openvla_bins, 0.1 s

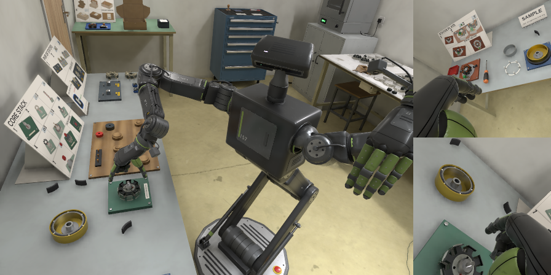R -279 141 984, -9 82 57, -96 8 -27, 72, tips 15 -12 123, 15 105 123, 6 44 76, -10 40 67, -21 39 63. L 312 68 541, -7 82 56, 76 -32 57, 96, tips 15 12 123, 21 -106 124, 4 -106 125, -13 -107 122, -28 -104 102. Base. Camera 774, 7 -82 -56

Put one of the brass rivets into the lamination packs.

128 128 128 128 128 128 192 128 128 128 128 128 128 128 128 128 128 128 128 128 128 128 128 128 128 128 128 128 255 128 128 128 128 128 128 128 128 128 128 128 128 128 128 128 128 128 128
